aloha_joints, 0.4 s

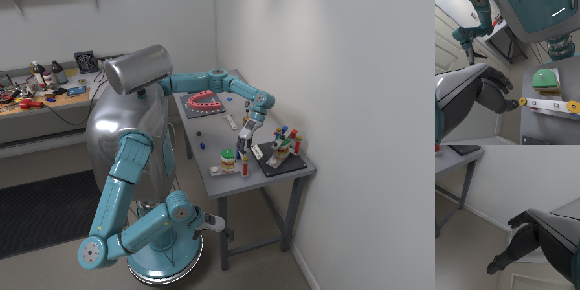R joints -26 47 44 144 58 -86 19, 318 -396 111, -9 0 -100, 100 0 -9, 96, tips 15 -12 123, 21 106 124, 4 106 125. L joints 97 11 -86 66 123 -84 -77, 479 -15 175, 0 0 -100, 66 75 0, 26, tips 15 -27 124, 24 -67 125, 6 -67 125. Torso joints 269. Base. Camera 344 -912 963, 1 76 -65, 100 -5 -4
[1.693, 0.184, -1.498, 1.156, 2.140, -1.458, -1.340, 0.27, 0.015, -0.027, 0.124, 0.024, -0.067, 0.125, 0.006, -0.067, 0.125, -0.460, 0.828, 0.764, 2.510, 1.009, -1.503, 0.325, 1.00, 0.015, -0.012, 0.123, 0.021, 0.106, 0.124, 0.004, 0.106, 0.125, 0.269, 0.000, 0.000, 0.000]

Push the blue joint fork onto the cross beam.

[1.693, 0.188, -1.498, 1.162, 2.139, -1.456, -1.339, 0.27, 0.015, -0.026, 0.124, 0.024, -0.067, 0.125, 0.006, -0.067, 0.125, -0.461, 0.827, 0.765, 2.514, 1.009, -1.504, 0.326, 1.00, 0.015, -0.012, 0.123, 0.021, 0.106, 0.124, 0.004, 0.106, 0.125, 0.269, -0.021, 0.063, -0.074]
